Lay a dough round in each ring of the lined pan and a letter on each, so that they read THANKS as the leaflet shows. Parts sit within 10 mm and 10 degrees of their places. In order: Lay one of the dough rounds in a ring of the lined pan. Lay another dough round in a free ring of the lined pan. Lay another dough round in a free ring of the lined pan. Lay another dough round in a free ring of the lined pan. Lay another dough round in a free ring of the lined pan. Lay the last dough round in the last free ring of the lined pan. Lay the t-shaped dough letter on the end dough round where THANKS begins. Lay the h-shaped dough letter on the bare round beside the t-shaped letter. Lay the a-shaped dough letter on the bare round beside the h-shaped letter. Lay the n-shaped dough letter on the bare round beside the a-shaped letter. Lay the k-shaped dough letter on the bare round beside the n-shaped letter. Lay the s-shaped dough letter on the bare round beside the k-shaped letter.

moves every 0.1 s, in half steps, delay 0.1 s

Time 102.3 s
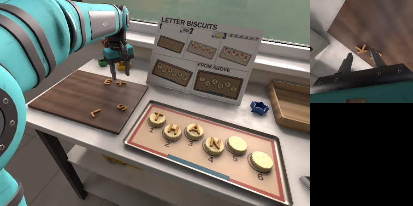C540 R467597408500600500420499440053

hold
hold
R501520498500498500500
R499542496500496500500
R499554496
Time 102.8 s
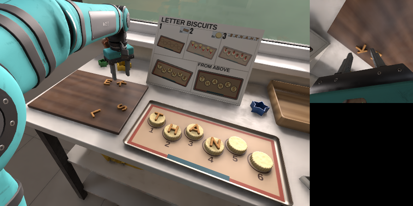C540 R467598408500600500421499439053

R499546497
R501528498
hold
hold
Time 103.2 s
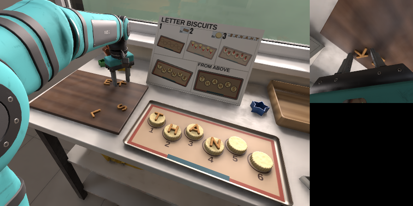C540 R467606408500600500421499438053

R501498496500500500480
hold
hold
hold
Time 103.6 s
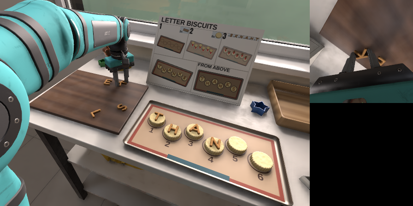C540 R467606408500600500421499438036

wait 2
R501478498
R503458497
R512436489
R523430480502498501500
R534438473
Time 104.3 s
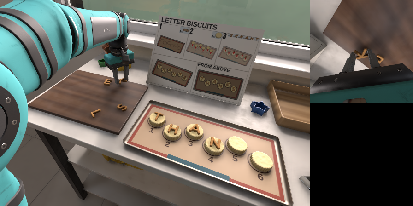C540 R468601408500600500421499438036

R535452471500496500500
R528470478
hold
hold
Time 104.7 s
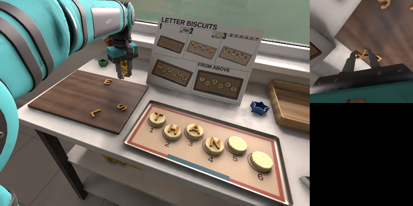C540 R472593404499600500422499437036

hold
hold
R515490486500496500500
R535484471500494500500
R560480450502490501500
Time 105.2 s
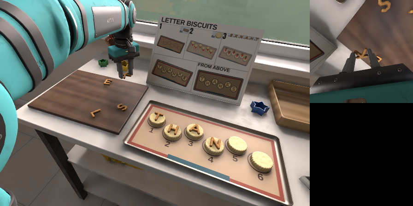C540 R473593403500600500423499436036

R582480436502486501500
R599486423501484498500
R612488415501484498500
R618494408499484497500
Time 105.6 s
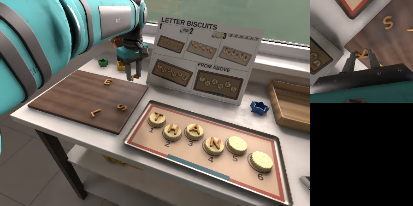C540 R484590395499600500427500432036

R622496405500484500500
R622498405498482499500
R622498405500482500500
R622498405499482497500
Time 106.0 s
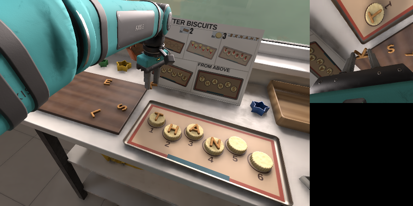C540 R503590381499600500434500425036

R622498405499482497500
R622496405499482497500
R621498407499484497500
R621498407500484500500
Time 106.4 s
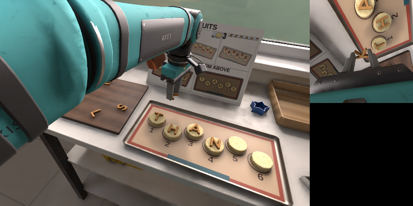C540 R522590366499600500441500419036

R621498407501484498500
R622498405501482498500
R622500405499482497500
R616504410499482497500
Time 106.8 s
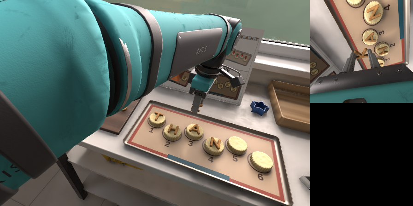C540 R541590352499600501449500414036

R610510414498484499500
R600516421498484499500
R591522429498484499500
R572532441499484497500
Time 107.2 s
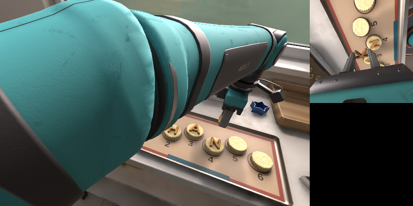C540 R558591338499600501457500410036

R555544455499486497500
R532550473
R515552486
R506544496
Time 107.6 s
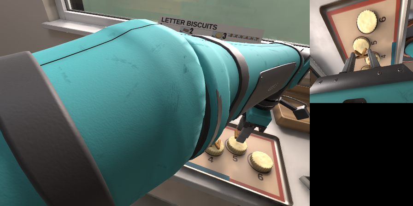C540 R568597330500600500464500407036

R501534498500500500515
R499522497500500500513
hold
hold
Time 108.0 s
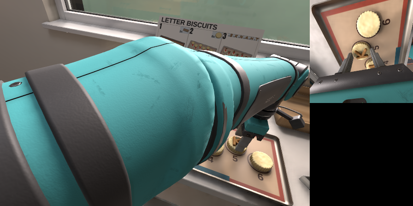C540 R569604330500600500465500406051

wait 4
R496496501
hold
R494496500
hold
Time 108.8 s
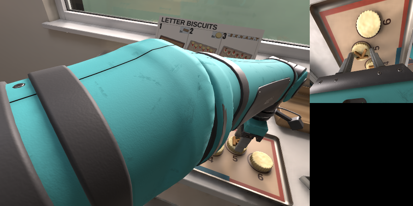C540 R569605330500600500465500406049

hold
hold
R498478499
R496456501
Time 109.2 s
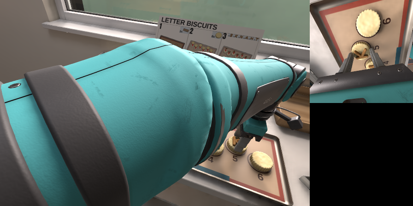C540 R569604330500600500465500406049

R479434508
R455426517500502500493
R422432527
R397446538500504500500
